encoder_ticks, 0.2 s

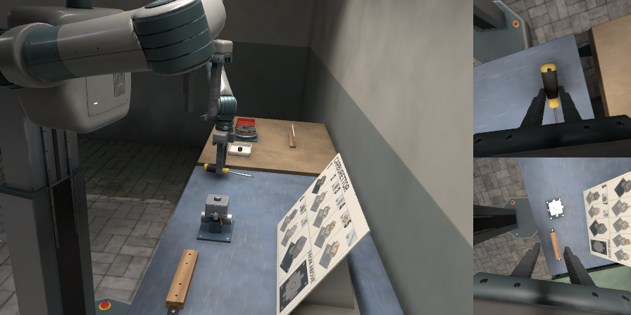R joints 101 19 -76 125 -70 99 -151, 402 -28 404, -1 -2 -100, 99 -17 0, 56. L joints 75 86 -119 130 -122 59 57, 305 457 33, -3 0 -100, -5 100 0, 31. Torso joints 821. Base. Camera 743 -910 660, -25 90 -37, 96 29 6
3199,2263,1189,3471,1248,3179,328,56,2897,3024,692,3529,658,2723,2693,31,821,0,0,2048

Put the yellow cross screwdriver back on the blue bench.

3199,2262,1189,3471,1249,3178,329,56,2897,3025,692,3530,657,2723,2694,21,821,0,0,2048
